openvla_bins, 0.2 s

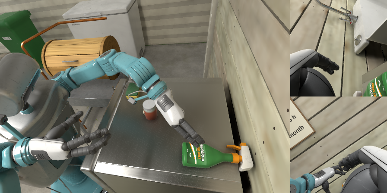R -138 69 409, 67 -49 56, 74 33 -59, 96, tips 15 -12 123, 21 106 124, 4 106 125. L 128 99 489, 64 58 51, -26 -46 85, 96, tips 16 13 123, 22 -104 125, 4 -107 125. Camera 599, -16 -68 -71

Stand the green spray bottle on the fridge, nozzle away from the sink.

128 128 128 128 128 128 255 128 128 128 128 128 128 128 128 128 128 138 133 147 151 134 255 128 128 128 128 128 128 128 128 128
